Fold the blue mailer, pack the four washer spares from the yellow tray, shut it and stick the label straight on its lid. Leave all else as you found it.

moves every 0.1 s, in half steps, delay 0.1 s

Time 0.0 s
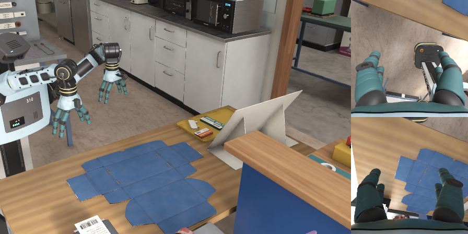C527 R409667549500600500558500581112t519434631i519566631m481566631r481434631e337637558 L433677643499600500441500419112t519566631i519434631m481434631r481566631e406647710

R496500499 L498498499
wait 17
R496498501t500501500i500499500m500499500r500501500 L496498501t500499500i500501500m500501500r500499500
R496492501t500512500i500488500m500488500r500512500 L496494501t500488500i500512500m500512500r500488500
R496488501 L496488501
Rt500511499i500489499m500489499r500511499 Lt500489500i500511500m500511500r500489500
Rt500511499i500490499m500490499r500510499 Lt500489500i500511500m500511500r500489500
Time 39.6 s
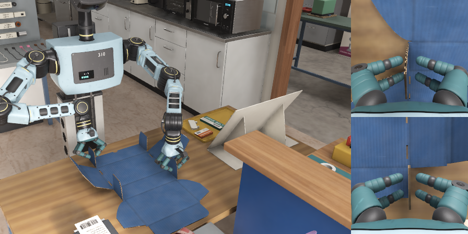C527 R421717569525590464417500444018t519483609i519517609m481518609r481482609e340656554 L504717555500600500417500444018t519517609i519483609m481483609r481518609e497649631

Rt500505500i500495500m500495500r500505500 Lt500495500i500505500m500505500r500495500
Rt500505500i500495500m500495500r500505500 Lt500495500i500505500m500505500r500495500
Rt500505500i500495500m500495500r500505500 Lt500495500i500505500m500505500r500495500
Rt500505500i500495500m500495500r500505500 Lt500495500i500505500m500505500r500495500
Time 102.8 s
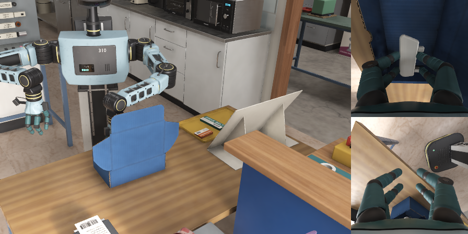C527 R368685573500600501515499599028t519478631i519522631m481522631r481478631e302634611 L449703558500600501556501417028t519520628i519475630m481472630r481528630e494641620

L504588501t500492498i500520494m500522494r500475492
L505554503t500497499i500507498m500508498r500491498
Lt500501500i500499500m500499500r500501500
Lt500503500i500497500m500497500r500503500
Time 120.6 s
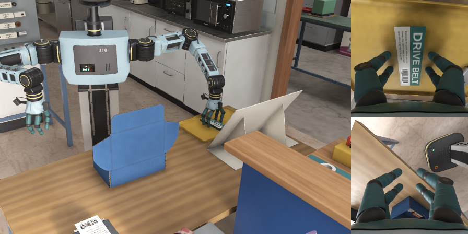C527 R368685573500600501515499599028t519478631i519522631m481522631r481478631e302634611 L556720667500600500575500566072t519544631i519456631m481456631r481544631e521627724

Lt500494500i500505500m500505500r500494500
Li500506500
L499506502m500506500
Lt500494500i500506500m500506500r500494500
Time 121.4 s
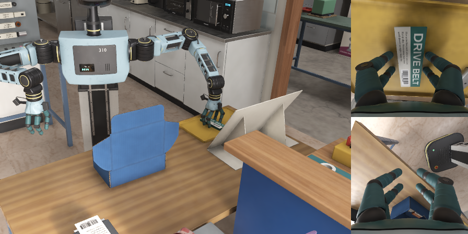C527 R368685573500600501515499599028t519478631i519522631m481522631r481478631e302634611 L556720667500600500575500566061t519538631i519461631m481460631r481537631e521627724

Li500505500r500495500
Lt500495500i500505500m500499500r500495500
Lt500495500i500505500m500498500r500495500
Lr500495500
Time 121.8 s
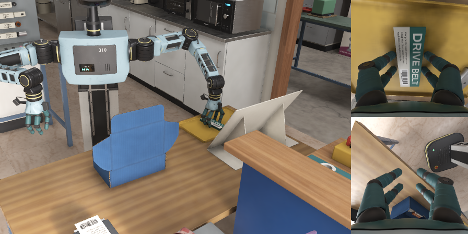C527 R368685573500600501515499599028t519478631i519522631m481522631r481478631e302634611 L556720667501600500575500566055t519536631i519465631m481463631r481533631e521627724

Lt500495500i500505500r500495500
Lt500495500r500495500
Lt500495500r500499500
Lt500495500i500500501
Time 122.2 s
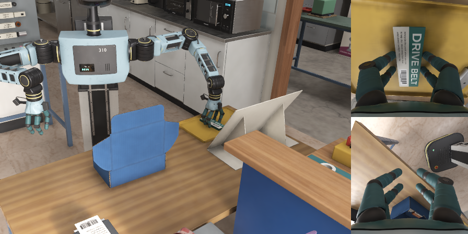C527 R368685573500600501515499599028t519478631i519522631m481522631r481478631e302634611 L556720667501600500575499566050t519533631i519467631m481462631r481531631e521627724

Lt500495500
Lt500495500
Lt500498500
Lt500492499i500513498m500513499r500487498
Lt500483496i500526493m500526495r500475493
Lt500477493i500535488m500534491r500467488
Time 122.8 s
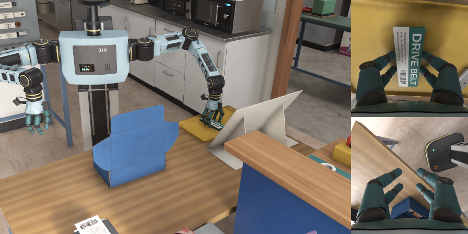C527 R368685573500600501515499599028t519478631i519522631m481522631r481478631e302634611 L556720667500600500575500566046t519529631i519467631m481466631r481528631e521627724

Li500535488m500530491
Li500534488
Lt500480494
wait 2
L500462502
L498416500e476492528
L492376492500504500500
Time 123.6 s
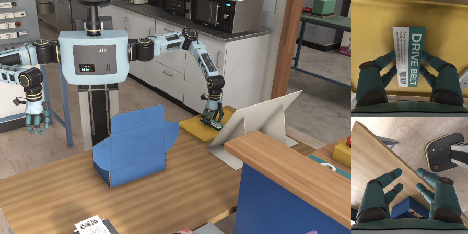C527 R368685573500600501515499599028t519478631i519522631m481522631r481478631e302634611 L556720667500600500575500566044t519528630i519468631m481467631r481527631e521627724

L477362481500510500500
L452380456500524500500
L430408430500536500500
L413442410500546500500e526502469
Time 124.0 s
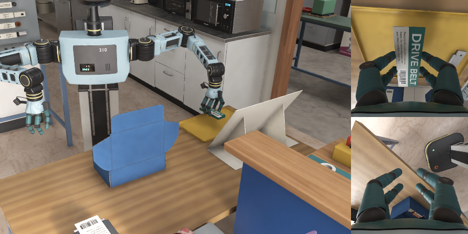C527 R368685573500600500515499599028t519478631i519522631m481522631r481478631e302634611 L553701665500600499578500563043t519528630i519468631m481467631r481527631e517624729

L402468398500550502500e539510456
L396484393500552502500e549518439
L394492392500554502500
L394496392500556500500
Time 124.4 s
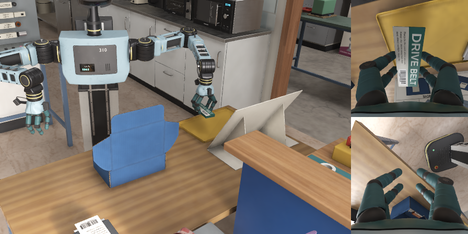C527 R368685573500600501515499599028t519478631i519522631m481522631r481478631e302634611 L540694650500600500591500542043t519528630i519468631m481467631r481527631e522625723

L393496390498556500500
L391496390498554500500
L391498390498554500500
L392498392498554500500
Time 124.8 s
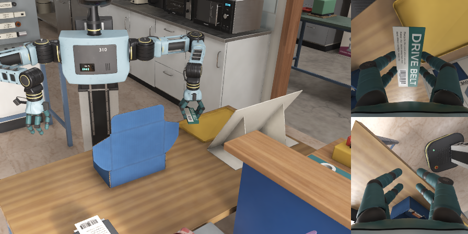C527 R368685573500600500515500599028t519478631i519522631m481522631r481478631e302633611 L524694632500600500599500513043t519528630i519468631m481467631r481527631e531628708

L392498392498554500500
L391498390498554500500
L393496390498554500500
L393498390498554500500
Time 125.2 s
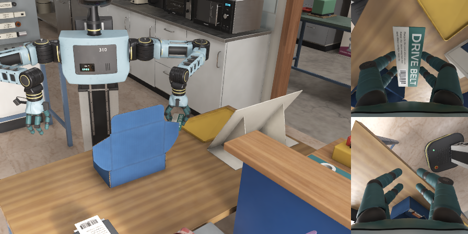C527 R368685573500600500515500599028t519478631i519522631m481522631r481478631e302633611 L508693615500600500599500485043t519528630i519468631m481467631r481527631e535632686

L393496390498554500500
L391496390498556500500e461516353
L391496390498556500500e447508354
L391498390498554500500
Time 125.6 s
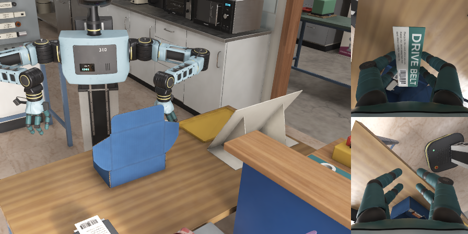C527 R368685573500600500515500599028t519478631i519522631m481522631r481478631e302633611 L491693598500600501590500457043t519528630i519468631m481467631r481527631e532636662

L393498390498554500500
L394498392498554500500
L398502393496554501500
L410528406496546501500
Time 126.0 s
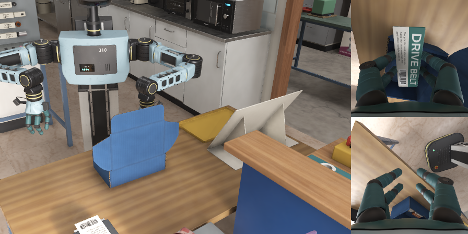C527 R368685573500600500515499599028t519478631i519522631m481522631r481478631e302634611 L475693581500600501574501432043t519528630i519468631m481467631r481527631e521637641

L426560423496538501500
L453598452498524500500
L476620475
L492612492
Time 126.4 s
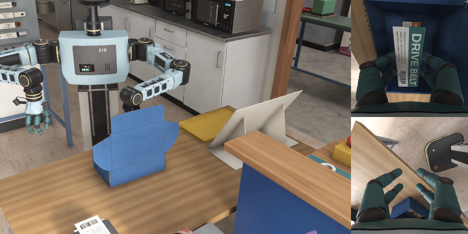C527 R368685573500600501515499599028t519478631i519522631m481522631r481478631e302634611 L462700567500600501557501418043t519528630i519468631m481467631r481527631e508640628

L502588500496502499500t500485496i500527492m500523494r500477492
L504552501t500495499i500509498m500508499r500492498
Lt500501500i500499500m500499500r500501500
L502510501498500500500t500503500i500497500m500497500r500503500
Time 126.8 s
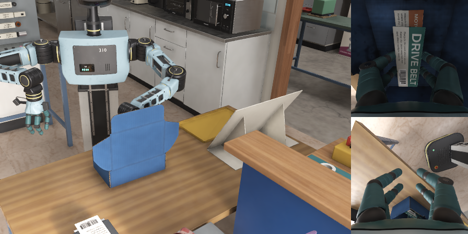C527 R368685573500600501515499599028t519478631i519522631m481522631r481478631e301634611 L461715566500600500555500416044t519528630i519468631m481467631r481528631e505646627

L502504501t500505500i500495500m500495500r500505500
Lt500508500i500494500m500494500r500509500
Li500497500m500497500r500507500
Lt500503500i500500501m500501500
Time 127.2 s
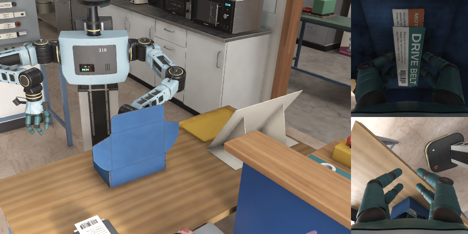C527 R368685573500600501515499599028t519478631i519522631m481522631r481478631e301634611 L461717566500600500555500416055t519534631i519463631m481462631r481533631e505647627

Li500501500r500501500
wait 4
L503498503
hold
hold
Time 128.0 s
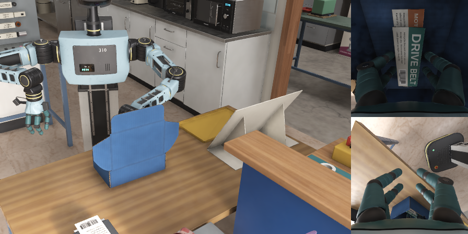C527 R368685573500600501515499599028t519478631i519522631m481522631r481478631e302634611 L461717566500600500555500416058t519537631i519463631m481463631r481537631e505647627

hold
hold
L500454502
L503408503
L516378517500494500500
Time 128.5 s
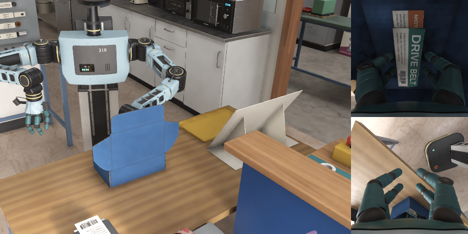C527 R368685573500600501515499599028t519478631i519522631m481522631r481478631e301634611 L461716566500600500555500416058t519537631i519463631m481463631r481537631e506646628

L537380532500488500500t500501500i500499500m500499500r500502500
L565412556502480500500
L590448577502472500500
L608476591502466500500
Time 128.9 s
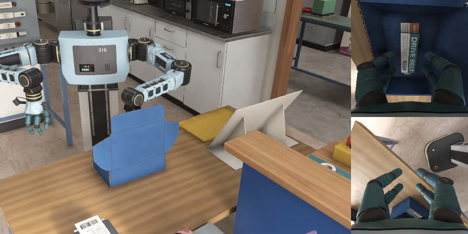C527 R368685573501600501515499599028t519478631i519522631m481522631r481478631e301634611 L466698569500600499559499419059t519538631i519462631m481462631r481538631e512639631

L616492600502462501500
L619498603502462501500
L619498603502460501500
L619500603502460500500
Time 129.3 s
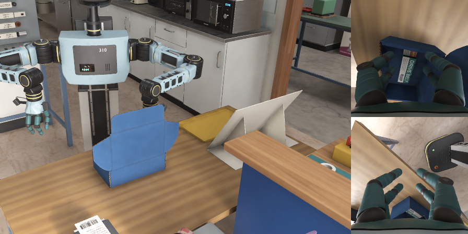C527 R368685573500600501515499599028t519478631i519522631m481522631r481478631e301634611 L482695583499600498573499432060t519538631i519462631m481462631r481539631e526638647

L619500603504460499500
L619500603504462499500
L619500603502462500500
L619500603502460500500
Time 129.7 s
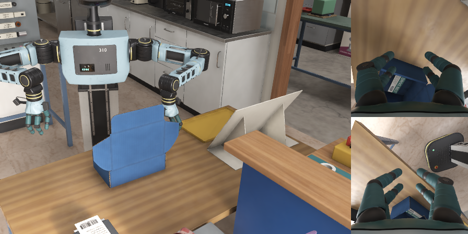C527 R368685573500600501515499599028t519478631i519522631m481522631r481478631e302634611 L501695598500600499585500448060t519538631i519462631m481462631r481539631e534635668

L617500603502460500500
L617498603502460500500
L617498603502462500500
L617498602502462500500e481480608
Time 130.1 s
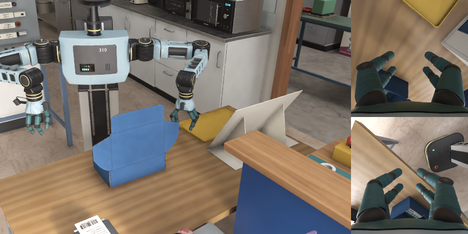C527 R368685573500600501515499599028t519478631i519522631m481522631r481478631e302634611 L519696614500600499594500467060t519538631i519462631m481462631r481539631e535631689

L617498602502462500500e474484599
L617498602502460500500e472488587
L617500602502460500500e472488572
L617500602502462500500e472490564
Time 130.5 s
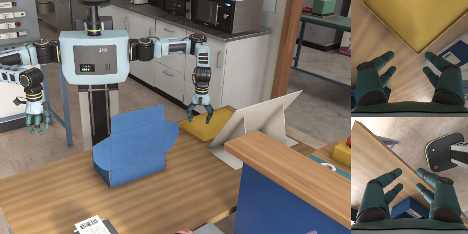C527 R368685573500600501515499599028t519478631i519522631m481522631r481478631e302634611 L537695629499600499599501487060t519538631i519462631m481462631r481539631e531628705

L616498600500462500500
L616498600500462498500
L617498602501460498500
L615498602501460498500
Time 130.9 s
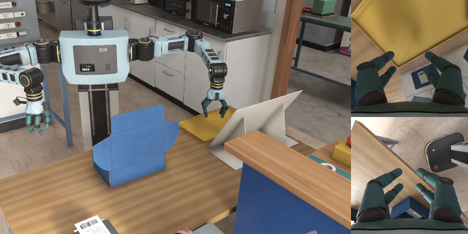C527 R368685573500600501515499599028t519478631i519522631m481522631r481478631e302634611 L556695644499600499600501507060t519538631i519462631m481462631r481539631e527627714

L617498602501462498500e490502517
L616498600501462498500
L616498600501462498500
L616498600502462500500
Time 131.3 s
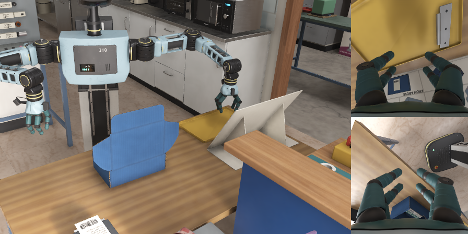C527 R368685573500600501515499599028t519478631i519522631m481522631r481478631e302634611 L574695660499600499596501528060t519538631i519462631m481462631r481539631e525626717

L609498595501464498500
L579498572501472498500
L545498543
hold
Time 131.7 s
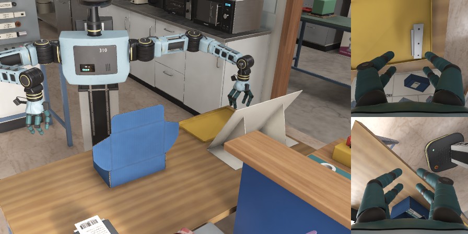C527 R368685573500600500515499599028t519478631i519522631m481522631r481478631e302634611 L591695674499600499589502546060t519538631i519462631m481462631r481539631e527627714

hold
hold
hold
L499526502
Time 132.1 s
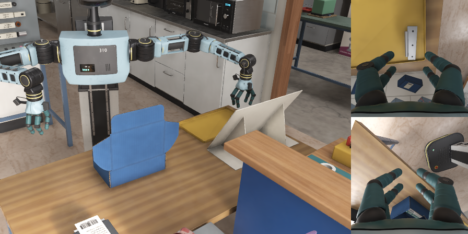C527 R368685573500600501515499599028t519478631i519522631m481522631r481478631e302634611 L593695676500600500587500549060t519538631i519462631m481462631r481539631e528627714

L499554502
L499578504e509518486
L499588502e510522483
L499590502
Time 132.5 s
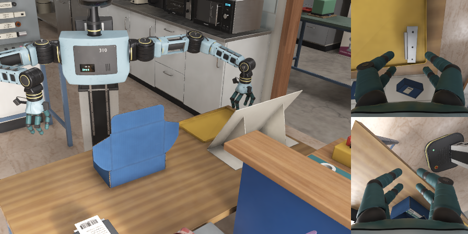C527 R368685573500600500515499599028t519478631i519522631m481522631r481478631e302634611 L593702677500600500587500549060t519538631i519462631m481462631r481539631e528628712

L499588502
L499570502
L499550502
L497534503
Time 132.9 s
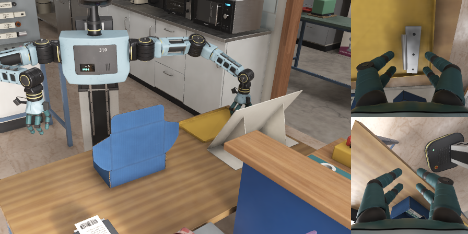C527 R368685573500600500515499599028t519478631i519522631m481522631r481478631e302634611 L593716677499600500587501549060t519538631i519462631m481462631r481539631e530631708

L497526503
L499518502
hold
Lt500495500i500505500m500505500r500494500
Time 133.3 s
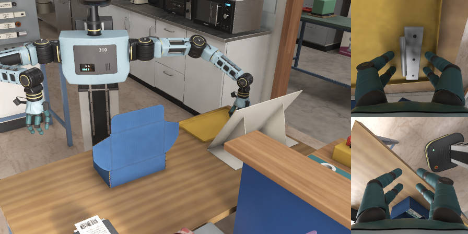C527 R368685573500600500515499599028t519478631i519522631m481522631r481478631e302634611 L593720677500600500587500549060t519538630i519462631m481462631r481539631e531632706

hold
hold
Lt500495500i500505500m500505500r500495500
Lt500495501r500495501
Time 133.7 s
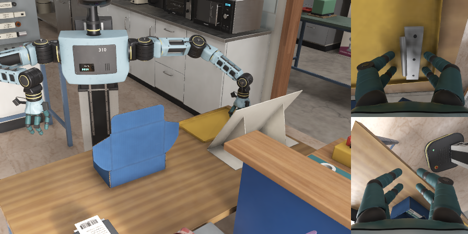C527 R368685573500600501515499599028t519478631i519522631m481522631r481478631e302634611 L593720677500600500587500549055t519535630i519463631m481464631r481535631e531632706

Li500500501m500500501
Lt500495500r500495500
Lt500495500i500499500m500499500r500495500
Lt500495500r500495500
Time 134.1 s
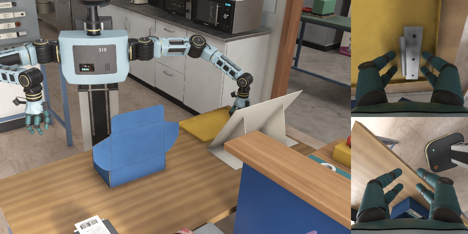C527 R368685573500600501515499599028t519478631i519522631m481522631r481478631e302634611 L594720677500600500587500549050t519531631i519465631m481465631r481532631e531632706

Lt500495500r500499500
hold
Lt500495500
hold
Lt500495500
hold
Lt500495499i500508500m500508500r500493499
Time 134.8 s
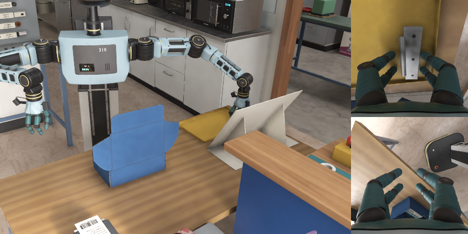C527 R368685573500600501515499599028t519478631i519522631m481522631r481478631e302634611 L594720677501600500587499549049t519529631i519464631m481464631r481531631e531632706

Lt500487496i500521496m500521496r500480495
Lt500479493i500532491m500532491r500469489
Lt500480493i500533489m500533489r500470488
Lt500482494i500531490m500529490r500473489
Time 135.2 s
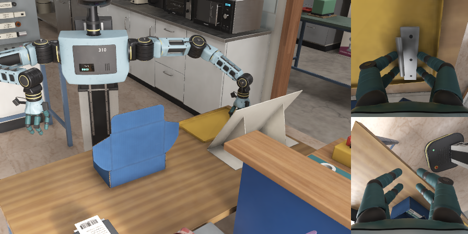C527 R368685573500600501515499599028t519478631i519522631m481522631r481478631e302634611 L593720677500600500587500549035t519522629i519470630m481471630r481523629e531632706

Lm500529490
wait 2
L500464502
L499418502
L490378494500504500500
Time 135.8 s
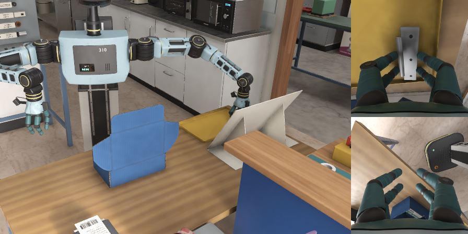C527 R368685573500600501515499599028t519478631i519522631m481522631r481478631e302634611 L593719677499600500587501549035t519522629i519471630m481472630r481523629e531632706

L476360485500508500500e475476551
L448376463500516500500
L426404442500522500500
L406440424500530500500
